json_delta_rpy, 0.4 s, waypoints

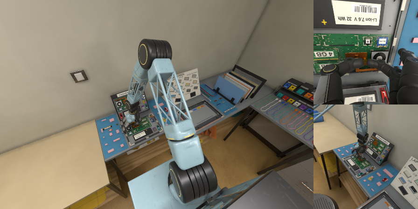R 648 91 24, 0 12 -99, -1 99 12, 6, tips 0 -17 158, 30 98 174, 0 13 160, -30 99 175. Base. Camera 12 168 935, 62 -30 -72, -44 -90 0

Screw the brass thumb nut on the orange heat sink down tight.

{"arm": {"position": {"x": 0.8, "y": 0.4, "z": -0.2}, "rotation": {"roll": -0.4, "pitch": 0.1, "yaw": -29.8}, "grip": 0.00, "thumb": {"thumb_x": 0.0, "thumb_y": 7.4, "thumb_z": -4.0}, "index": {"index_x": 0.0, "index_y": -4.2, "index_z": 1.3}, "middle": {"middle_x": 0.0, "middle_y": -11.3, "middle_z": -7.0}, "ring": {"ring_x": 0.0, "ring_y": -3.9, "ring_z": 1.3}}}
